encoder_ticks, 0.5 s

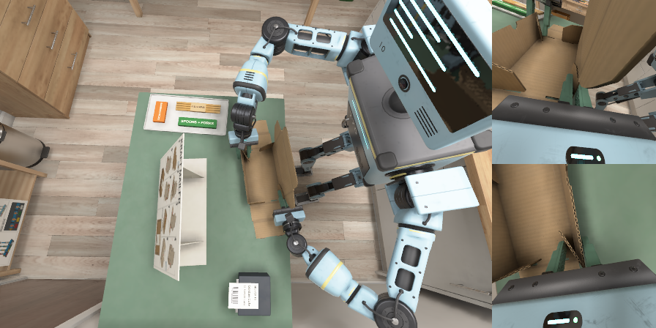R joints 114 28 -101 93 -81 55 -30, 525 -32 877, 2 42 -91, 100 1 2, 31. L joints 99 68 -106 115 -17 34 -107, 396 152 884, 1 -95 -32, -100 -2 1, 7. Torso joints 413. Base. Camera 606 261 1770, -9 -27 -96, -99 15 5
3347,2362,897,3103,1128,2677,1707,31,3169,2818,847,3353,1849,2439,830,7,413,0,0,2048

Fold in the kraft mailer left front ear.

3351,2427,896,3135,1139,2684,1671,24,3170,2816,846,3351,1849,2441,832,0,414,0,0,2048
